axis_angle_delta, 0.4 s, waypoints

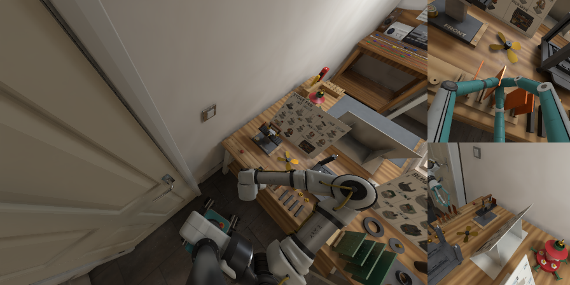R 494 -125 122, 73 -31 -61, -37 -93 2, 0, tips 0 -6 199, 4 4 199, -4 4 199. Base. Camera 106 30 995, 39 26 -88, 54 -84 0

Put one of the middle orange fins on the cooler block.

position: -1.3 3.6 7.0; rotation: -0.09 -0.81 0.59 0.8; gripper: 1.7; thumb: 0.0 1.9 -0.7; index: -1.6 -1.6 -0.9; middle: 1.6 -1.4 -0.8
